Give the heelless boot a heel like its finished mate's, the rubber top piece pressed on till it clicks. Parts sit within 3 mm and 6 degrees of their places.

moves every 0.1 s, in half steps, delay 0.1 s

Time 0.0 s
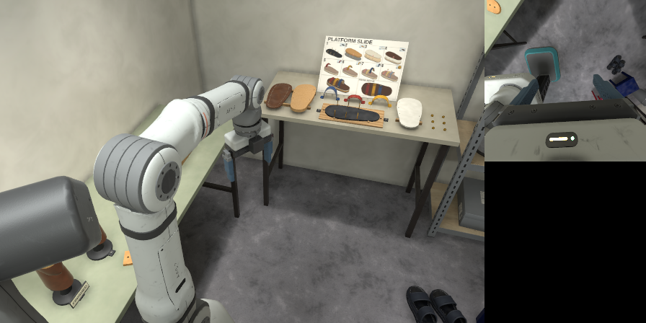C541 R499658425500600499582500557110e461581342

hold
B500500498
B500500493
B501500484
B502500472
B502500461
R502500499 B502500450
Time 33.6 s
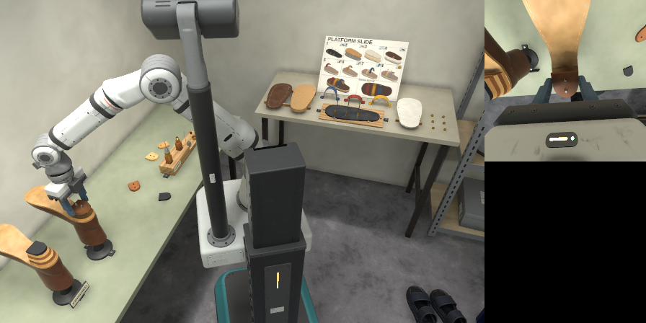C541 R363701438499600500533500594052e446601450

R502512499
R502512499
R502512499
R502512499
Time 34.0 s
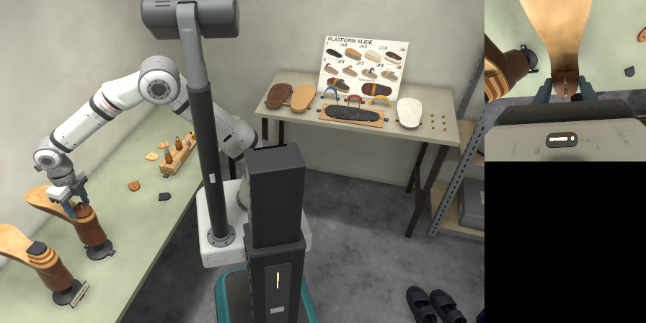C541 R363704438500600500533500594052e445602450

R502510499502500499516
hold
R502504499
hold
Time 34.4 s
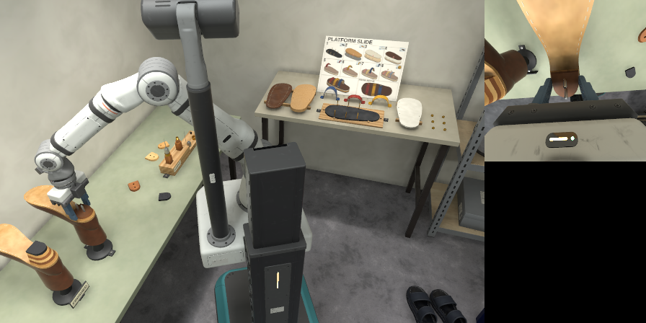C541 R363706438500600501533499594052e444602449

hold
hold
hold
hold
hold
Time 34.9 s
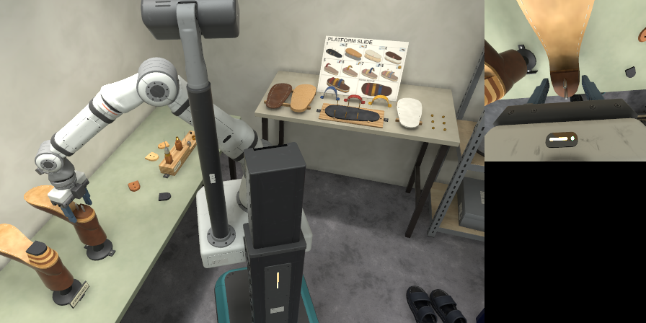C541 R363706437500600501533499594068e444603449

hold
R496478502498502501500
R491458506498504501500
R481442523500510500500
R474442543499516498500
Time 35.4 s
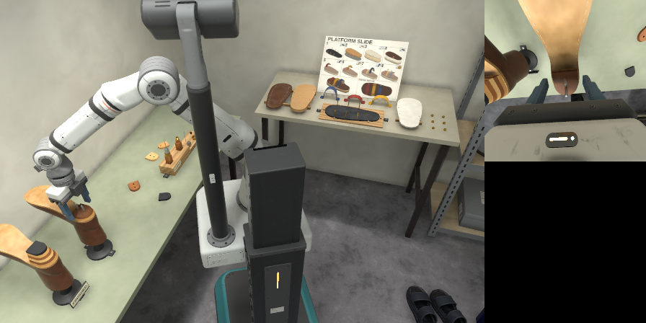C541 R362702438500600500534500594068e445602450

R480462568500514500500
R497488590500510500500
R515512602
R525524604
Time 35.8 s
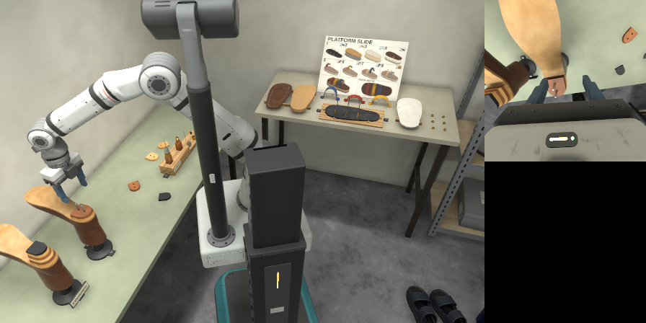C541 R359695450500600500542500591068e445601455

R529536605
R529538605
R527542603500502500500
R524544602
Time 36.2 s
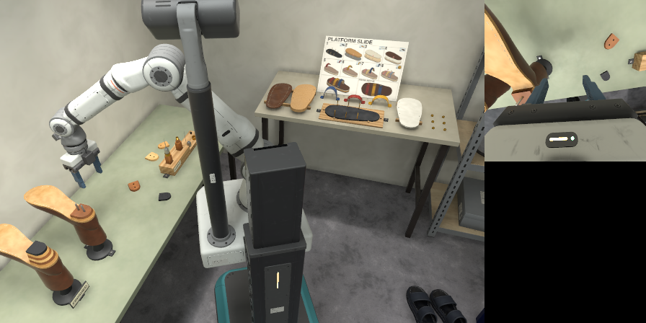C541 R364701471500600500543500590068e447600464

R523548601502504499500
R522550601502504499500
R522550601502504499500
R522548603501504502500
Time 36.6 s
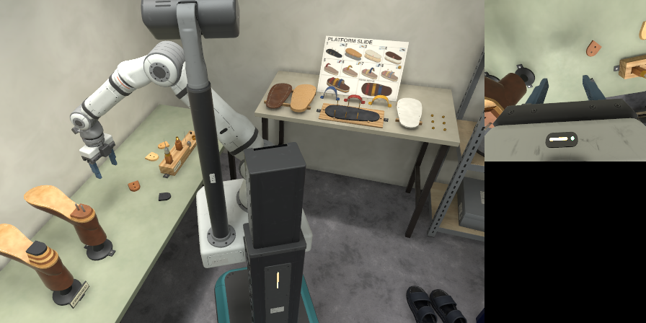C541 R369710491500600500545500589068e445602473

R523548601
R523548601500504500500
R523550601
R522550601502504499500
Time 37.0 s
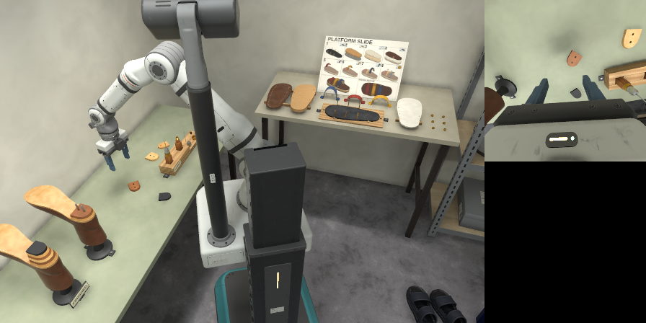C541 R373720512500600499547501588068e443607484

R522550601
R523552599
R523552599500504500500
R523554599
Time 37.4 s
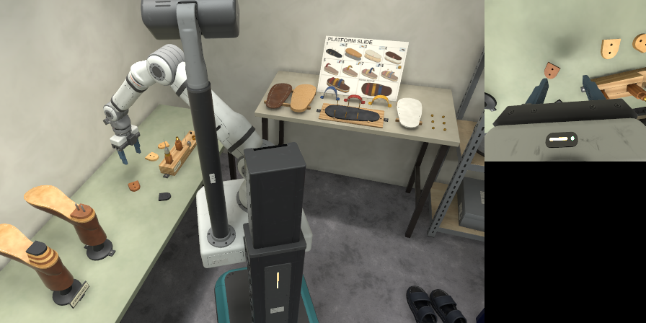C541 R377730532500600500548500587068e441614496

R522556597503504501500
R520560593
R520560587502502499500
R516560578500504500500
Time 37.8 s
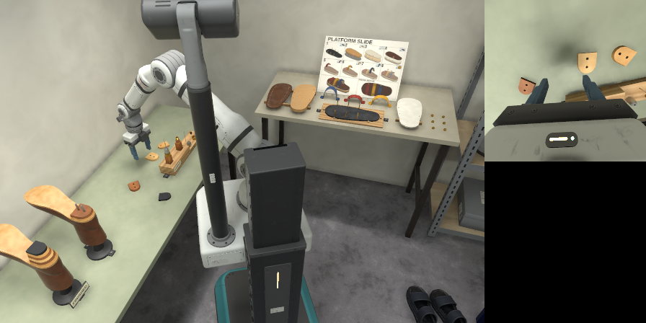C541 R382742551500600500551500586068e439624508

R512550556
R507538534
R504522516
R502514506
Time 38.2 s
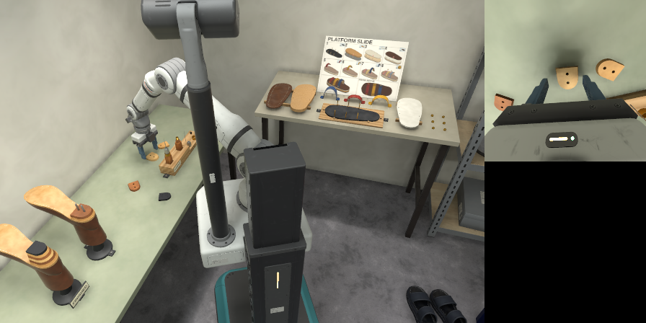C541 R384752563500600499552500585068e438634517

R501508502
hold
hold
hold
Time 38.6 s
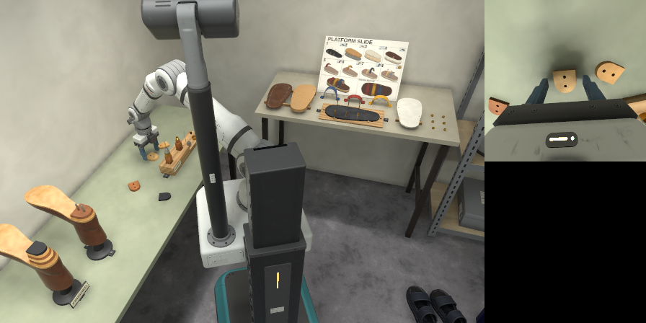C541 R385754564500600500552500585068e438635518

R499498498
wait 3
R500508500500500500494
R501516497500498500500
R501518497
R499512498
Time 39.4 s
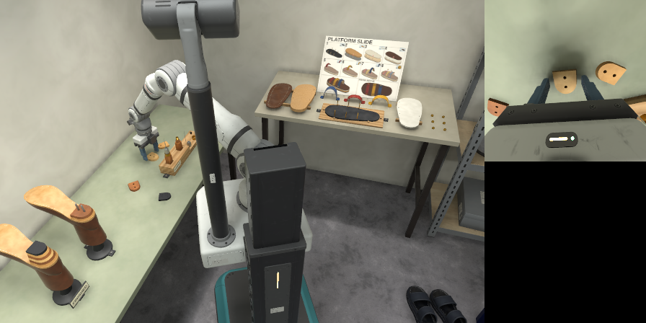C541 R384756564500600500552500586062e437636518

R500506500
hold
hold
R500500500500500500475
